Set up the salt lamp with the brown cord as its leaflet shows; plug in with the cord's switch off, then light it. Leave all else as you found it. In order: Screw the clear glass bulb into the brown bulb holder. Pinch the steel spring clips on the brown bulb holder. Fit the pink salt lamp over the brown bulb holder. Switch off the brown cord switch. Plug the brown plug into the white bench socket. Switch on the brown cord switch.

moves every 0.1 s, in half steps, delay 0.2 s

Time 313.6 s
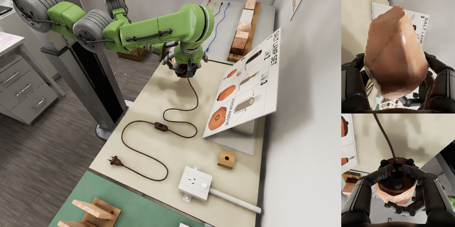C555 R512605381498588548400500495014t519483648i518514647m482584642r482415642e440563373 L513607398591520465521402498090t519552647i518447646m482440646r482555649e423592490

hold
R496498488t500497501i500501500
R497498472t500499500i500501500
R498488461m500498501r500502501
R497476457t500498498i500505499m500492503r500508503
R498470461t500492499i500510499m500489504r500511504
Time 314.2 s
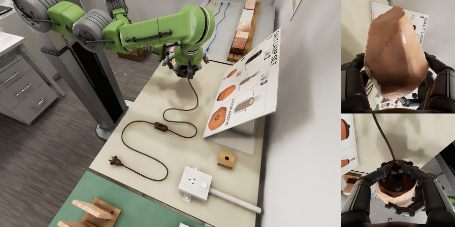C555 R512605378498588548400500495018t519480649i518514648m482584642r482415642e440562372 L513607398591520465521402499090t519552647i518447646m482440646r482555649e423592490

R497476472t500488499i500514499m500489503r500512503
R496484486t500489499i500515500m500491502r500509502
R494492498500500500500m500492501r500507501
R495496503m500494501r500506501
Rm500495500r500506500
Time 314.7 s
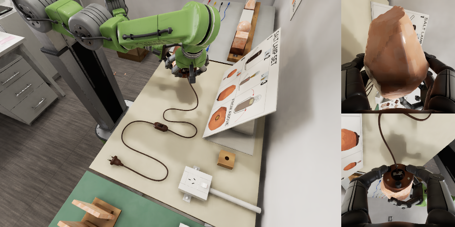C555 R512600369498588548400500495041t519470647i518527646m482571646r482429646e442557367 L513607398591520465521402499090t519552647i518447646m482440646r482555649e423592490

Rm500495500r500505500
Rm500495500r500505500
Rm500495500r500504500
Rm500496500r500504500
Rm500495500r500505500
Rm500495500r500505500
Rm500495500r500505500
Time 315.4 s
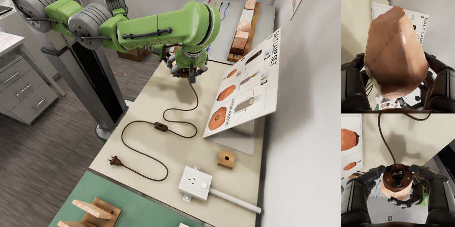C555 R512600369498587548400500495050t519467646i518533647m482559646r482440646e442557367 L513607398591520465521402499090t519552647i518447646m482440646r482555649e423592490

Rm500496500r500505500
Rm500496500r500505500
Rm500495500r500505500
Rm500495501r500504501
Rm500495501r500504501
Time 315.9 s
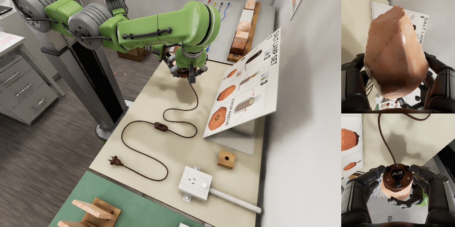C555 R512600369498587548400500495050t519467646i518533647m482553646r482448646e442557367 L513607398591520465521402499090t519552647i518447646m482440646r482555649e423592490

R494498500499498497500m500495500r500505500
R486502491492492493500m500495500r500505500
R475506479483482486500m500495500r500505500 L496492501502500501500
R463514467475470479500m500496500r500505500 L501494503514504496500
R453522457470462477500m500495500r500505500 L506496502526508492500
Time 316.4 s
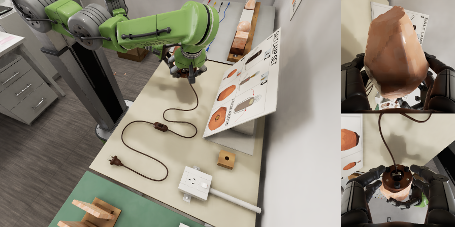C555 R511600368498589546400502493050t519467646i518533647m482545647r482455647e441558368 L513607398591520465521402499090t519552647i518447646m482440646r482555649e423592490

R450528452465456478500m500495500r500505500 L510498501535510490500
R451532450463454479500m500495500r500505500 L515496501541510490500
R451538450462452481500m500495500r500505500 L516498501544512489500
R450542452461452485500m500495500r500505500 L516498501542512488500
R449546452459452489500m500496500r500504500 L515498501542514488500
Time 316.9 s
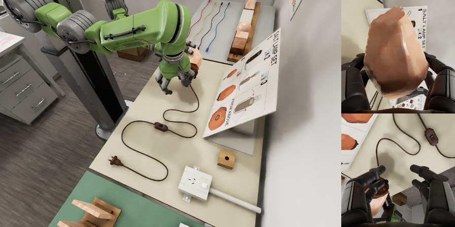C555 R501607355506598520411514457050t519467646i518533647m482539647r482462647e428564372 L516608398590523464513405472090t519552647i518447646m482440646r482555649e423592489

R449550452458454493500 L515498501542514487500
R452552455459456495500 L514498502542514487500
R455552458461458498500 L514498502542514488500
R465542465468468500500 L514496502542514488500
R474530477479478501500e482510509 L514498502542514488500e509504486
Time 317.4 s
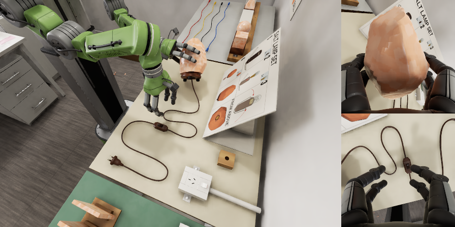C555 R489621341513598488440499420050t519467646i518533647m482534647r482467647e410574379 L522611398589528463497424436090t519553647i518447646m482440646r482555649e424591486

R485514489487490500500 L515498501542516488500
L515498501542516488500
R497498503 L515496501542516488500
L514496502542516488500
L514498502542518488500
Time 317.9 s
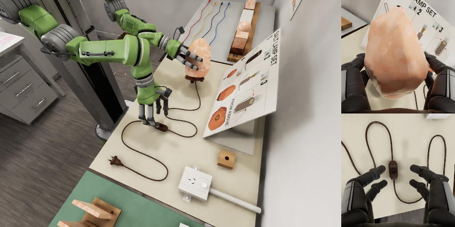C555 R483627335517595474455484412050t519467646i518533647m482534647r482467647e403577383 L527613397587533463479456413090t519553647i518447646m482440646r482555648e426591482

L514498502540518488500
L510496501535516488500
L508494501528512490500
hold
L497490503504502499500
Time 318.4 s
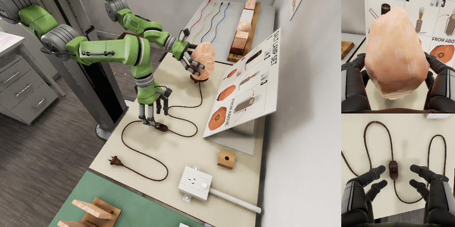C555 R483628335517595474455484412050t519467646i518533647m482534647r482467647e403577383 L532615397585538463462494408090t519553647i518448646m482441647r482556648e428590479

hold
hold
hold
hold
L494488500
hold
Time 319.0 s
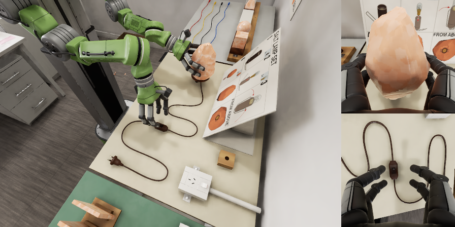C555 R483628335517595474455484412050t519467646i518533647m482534647r482467647e403577383 L533615397584539463460501409090t519554647i518449646m482442647r482556648e429590479

hold
hold
R502508482501496498500 L495504503500504500500
R508520463 L495516503500508500500
R511530459500496500500 L495524503500508500500
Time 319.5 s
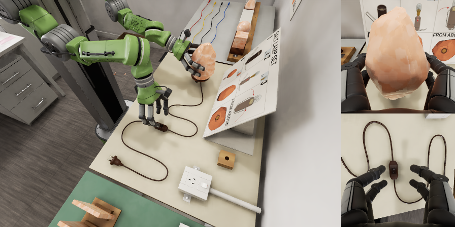C555 R484628334517595474455484412050t519467646i518533647m482534647r482467647e403577383 L533615397584539463459501409090t519554647i518449646m482442647r482556648e429590479

R509534465500496500500 L497520503500508500500
R503532478 L495518503
R497522495 L495512503
R495502503 L493508502
R494486506 L495506503
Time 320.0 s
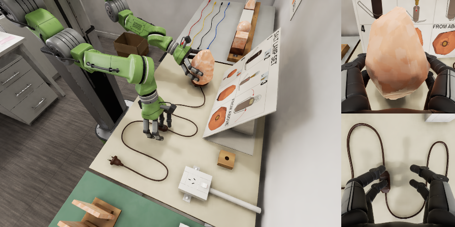C555 R487636326517595476458485411050t519467646i518533647m482534647r482467647e407579379 L533623397582539458454501411090t519554647i518449646m482442647r482556648e428590479

R493468521 L495506503
R491460539 L496502501
R489468545 L496498501
R489480539
R494490525
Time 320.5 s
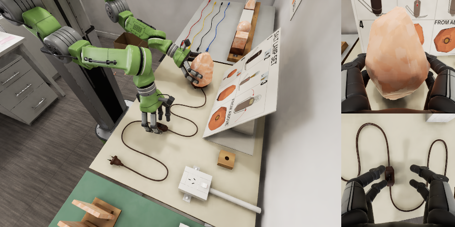C555 R485631331518595475458485411050t519467646i518533647m482534647r482467647e405578381 L533626397582539458454501411090t519554647i518449646m482442647r482556648e428591479

hold
hold
hold
hold
hold
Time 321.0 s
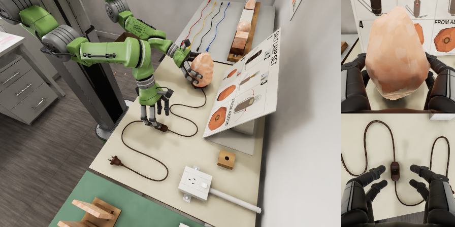C555 R485629335518595475458484411050t519467646i518533647m482534647r482467647e403578382 L533626397582539458454501411090t519554647i518449646m482442647r482556648e428591479

hold
R497490522499494504500 L497500501t500485500i500524499m500528500r500475500
R500482546499488508500 Lt500499500i500503500m500503500r500498500
R504474573500480513500 L494500504t500501500i500500501m500499500r500501500
R506472592499476516500 Lt500501500i500499500m500499500r500501500
R506474605500472519500 L494500504500500500500t500501501i500499501m500499501r500501501
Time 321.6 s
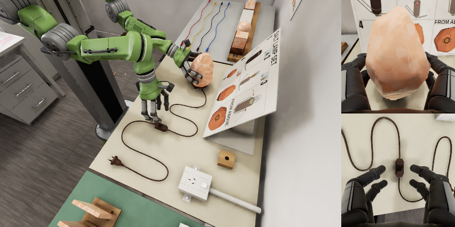C555 R484627342515596476464483408050t519467646i518533647m482534647r482467647e403577383 L533626397582539458454501411093t519556647i518447646m482440646r482558648e429591479

R505480607501472521500 Lt500502501i500499501m500498501r500502501
R506486605502472520500 Lt500509500i500489500m500492500r500509500
R506490597503474518500 L492502504t499512500i500481499m500488500r500512499
R503496575504480514500 L480492510t499511500i500481499
R502498551503486509500 L464480520t500507500i500490500r500505499
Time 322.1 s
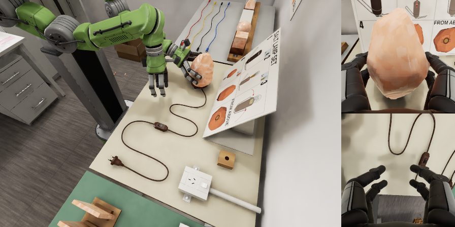C555 R486622369505597478491478403050t519467646i518533647m482534647r482467647e406572387 L532626397582538458454501411108t519563647i518439647m482433647r482566648e428591479

R499498527 L444470528t500505499i500499500r500502499
L432462534499500497500
L431456536496496492500
L436450534494492487500r500501500
L445444533490486478500
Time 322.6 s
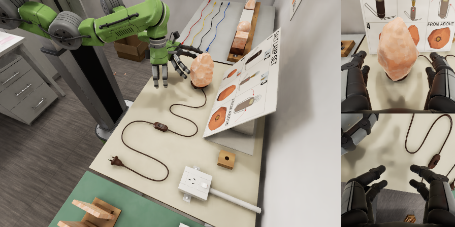C555 R486622378501598479501479402050t519467646i518533647m482534647r482467647e409570389 L520619404582538458454501411126t519574646i518426647m482426647r482573647e420589488

L453440529488480471500
L464446520487482470500
L474460515489486477500
L487478508494492485500
hold
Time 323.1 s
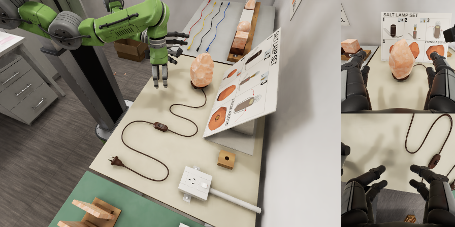C555 R486622378501598479501479402050t519467646i518533647m482534647r482467647e409570389 L508604412593516467466501406126t518574646i518426646m482426647r482574647e417588502

L498498499
L498500499500500500500
hold
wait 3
R500500500
L498500499
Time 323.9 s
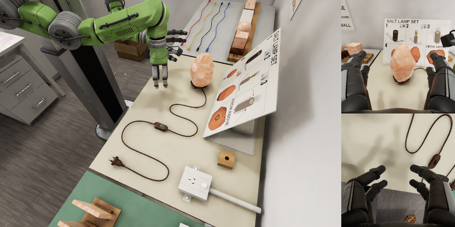C555 R486622378501598479501479402050t519467646i518533647m482534647r482467647e409570389 L507603412594512469468501405126t518574646i518426646m482426647r482574647e418588503

hold
hold
hold
hold
B501495495
B503486485
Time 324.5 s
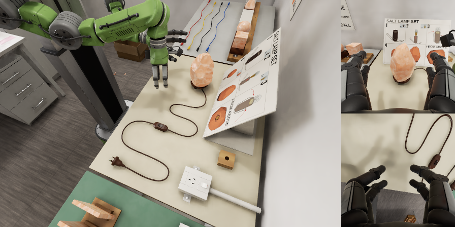C555 R487622378501598479501479402050t519467646i518533647m482534647r482467647e410570389 L507603412594512469468501405126t518574646i518426646m482426647r482574647e418588503

B505473473
R497500491502500501500 B507462461
B509452451
B510445444
B510440440
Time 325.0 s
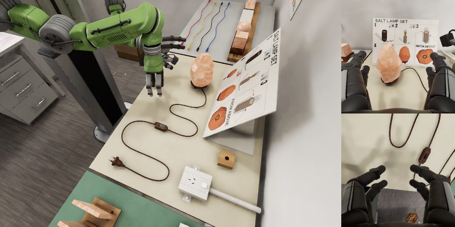C555 R480622363499598479494479402050t519467646i518533647m482534647r482467647e403570377 L502603395592512461461500408126t518574646i518426646m482426647r482574647e421588490

B510439437
L496498507 B510440438
B510444442
B509450448
B507458456
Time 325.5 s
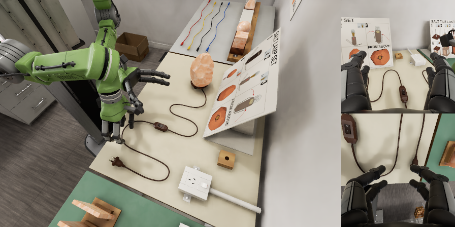C555 R451622312494598481472480406050t519467646i518533647m482534647r482467647e380570345 L480603339581512442442501419126t518574646i518426646m482426647r482574647e422588452

B506468467
R502498507 B504479479
B502491491
hold
hold
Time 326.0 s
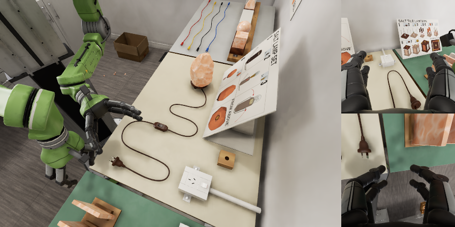C555 R425622284492598482459480411050t519467646i518533647m482534647r482467647e361570328 L458603306572512431431501428126t518574646i518426646m482426647r482574647e418588427

hold
hold
hold
hold
hold
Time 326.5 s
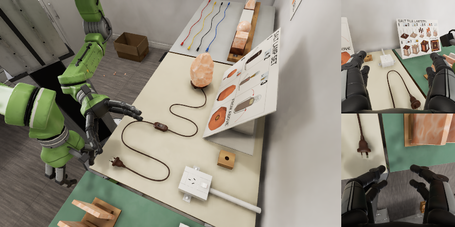C555 R426622285491598481459479411050t519467646i518533647m482534647r482467647e361570328 L459603307571512431430500428126t518574646i518426646m482426647r482574647e418588426

hold
hold
hold
R504502508 L517498499498498499500t500496500i500504500m500503500r500497500
R510506516 L539496496499498497500t500491501i500509501m500508500r500491500
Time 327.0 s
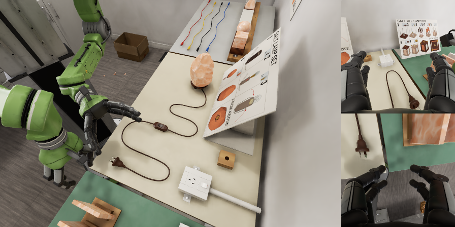C555 R425622285491598481459480411050t519467646i518533647m482534647r482467647e361570327 L458603306571512431430501428126t518574646i518426646m482426647r482574647e418588426

R518508523 L563494493497496497500t500488500i500512500m500511499r500489499
R522508528 L580492493496496494500t500490500i500511500m500510499r500489499
R528512537 L590492494496494494500t500493499i500511499m500510499r500489499
R533514540 L594494495495494496500t500495500i500511500m500512500r500488500
R532514542500498500500 L597492494493494496500t500495500i500512500m500512500r500487500
